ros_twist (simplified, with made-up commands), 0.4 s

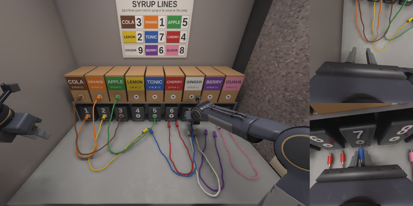R 627 -215 56, 65 0 -76, -1 -100 -1, 16. L 342 387 217, 43 0 -90, 0 -100 0, 30. Base. Head 0 31. Camera 62 1 514, 86 0 -52, 0 -100 0

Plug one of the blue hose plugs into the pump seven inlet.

right_twist: {linear: {x: 0.010, y: 0.004, z: 0.000}, angular: {x: -0.02, y: -0.04, z: 0.02}}
right_gripper: {position: 0.000}
left_twist: {linear: {x: 0.000, y: 0.000, z: 0.000}, angular: {x: 0.00, y: 0.00, z: 0.00}}
left_gripper: {position: 0.030}
cmd_vel: {linear: {x: 0.000, y: 0.000}, angular: {z: 0.000}}
head: {pan: 0.00, tilt: 0.00}
